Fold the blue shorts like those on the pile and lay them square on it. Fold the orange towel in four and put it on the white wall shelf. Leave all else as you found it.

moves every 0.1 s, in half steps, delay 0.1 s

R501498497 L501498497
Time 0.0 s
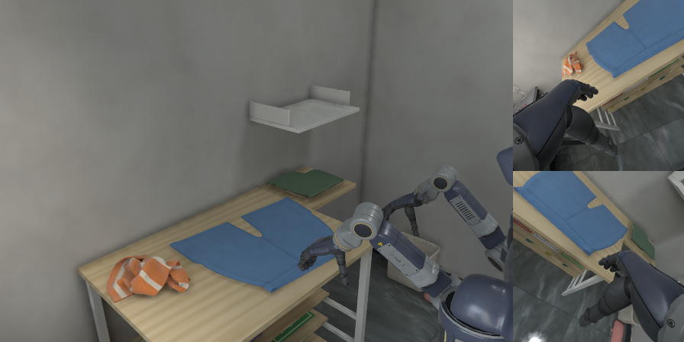C523 R620687570500600499428500569096t515488623i521606624m504606625r487607622l472604602e689689530 L547675496500600500573500431096t515512623i521394624m504394625r487393622l472396602e620674463

B502500499
B506499497
B513498494
L497502499 B520498492
B526497489
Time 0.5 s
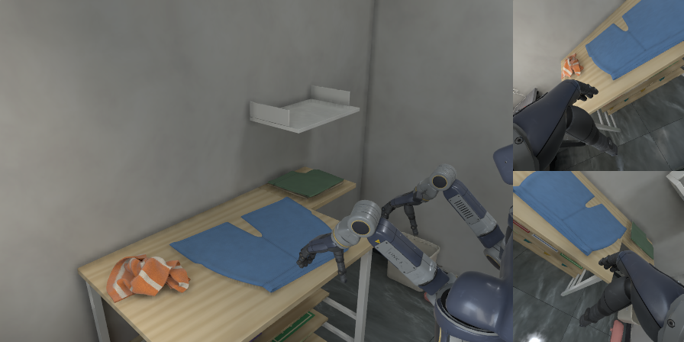C523 R619686575500600499429500570096t515488623i521606624m504606625r487607622l472604602e687689534 L545675501500600500572500430096t515512623i521394624m504394625r487393622l472396602e617674468

B532496486
B537495483
B542495482
B546494480
B551493478
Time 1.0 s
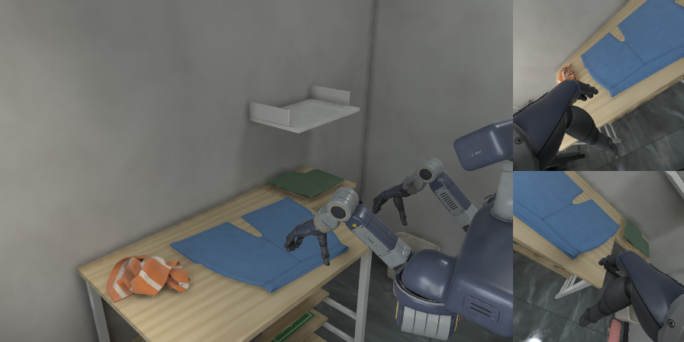C523 R615686593500600499433500575096t515488623i521606624m504606625r487607622l472604602e681689547 L537675524500600500567500426096t515512623i521394624m504394625r487393622l472396602e607674486

B554493476
B557492475
B559492474
B560492473
B560492473
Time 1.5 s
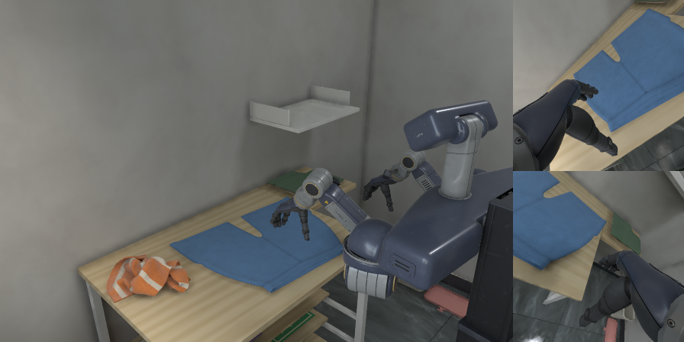C523 R613687621500600499441500581096t515488623i521606624m504606625r487607622l472604602e674689569 L528675560500600500559500420096t515512623i521394624m504394625r487393622l472396602e594674515

B561492473
B560492474
B559492474
B557492475
B554492476
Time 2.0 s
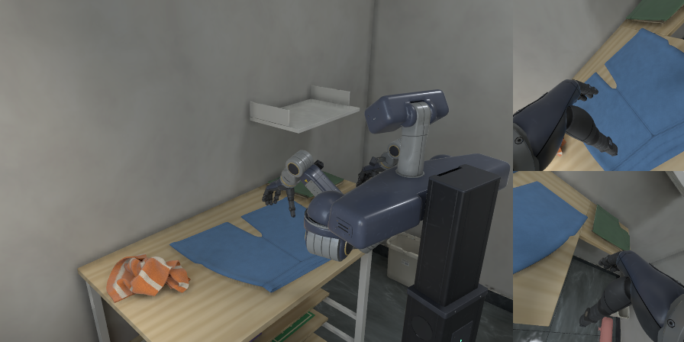C523 R612687649500600499449500586096t515488623i521606624m504606625r487607622l472604602e668689591 L522675597500600500551500414096t515512623i521394624m504394625r487393622l472396602e583674546

B550493478
B547494479
B543495481
B537495484
B531496486
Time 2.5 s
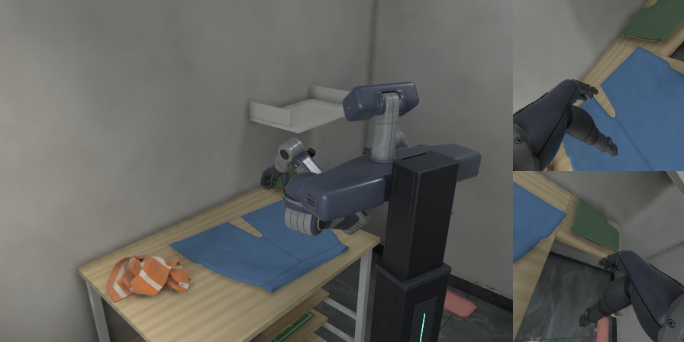C523 R614687671499600499456501590096t515488623i521606624m504606625r487607622l472604602e666689609 L520676626500600500544500410096t515512623i521394624m504394625r487393622l472396602e577674570

B526497488
B520498491
B514498494
B507499497
hold
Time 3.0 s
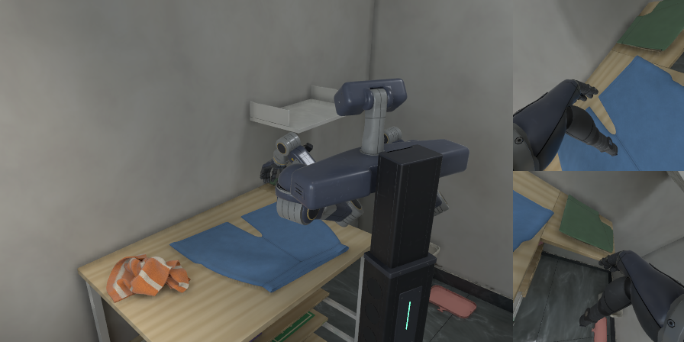C523 R616687680499600499459500591096t515488623i521606624m504606625r487607622l472604602e665689616 L520676638500600500542500409096t515512623i521394624m504394625r487393622l472396602e576674580

hold
R487498480500494500500t500504501i500496501m500496500r500496500l500497502 L486498493501504502500t500496501i500504501m500504500r500504500l500503502
R472500468500486500500t500512501i500488501m500488500r500488500l500491505 L471500493501510502500t500489501i500512501m500512500r500512500l500509505
R462500460500480500500t500511501i500488501m500488500r500488500 L463502491499512503500i500512501m500512500r500512500
R459500455500480500500t500513500i500488500m500488500r500488500l501491504 L461502488499512503500t500487500i500512500m500512500r500512500l501509504
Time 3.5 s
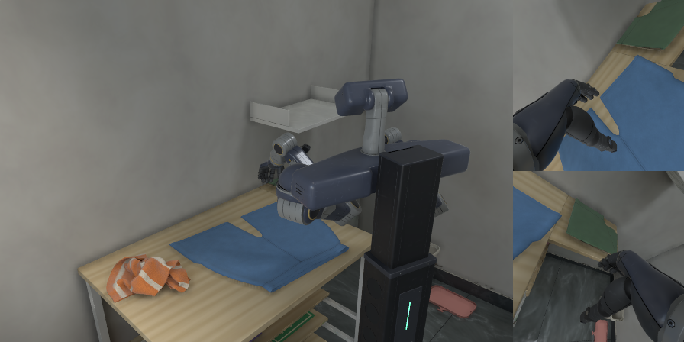C523 R611687674499600499451500587083t515498624i521595626m504597625r488597622l472597606e664691615 L515675636498600500536501407084t515503624i521405626m504404625r488403622l472403606e573674582

R457500449500478500500t500511500i500489500m500488500r500488500l501491503 L459502484499514503500t500488500i500511500m500512500r500512500l501510503
R457500445500476500500t500512500i500489500m500488500r500488500l501491502 L456500484501516504500t500487500i500511500m500512500r500512500l501509502
R454500441500474500500t500513500i500489500m500488500r500488500l500492501 L453502483501516504500t500487500i500511500m500512500r500512500l500508501
R451500439500474500500t500505500i500499500m500499500r500495500l500494500e492504503 L451504484501518504500t500495500i500501500m500501500r500505500l500505500e467490526
R447500437500472500500t501518498i500492499m500497499r500496500l500494500e492502505 L449506484499518503500t501482498i500508499m500504499r500505500l500506500
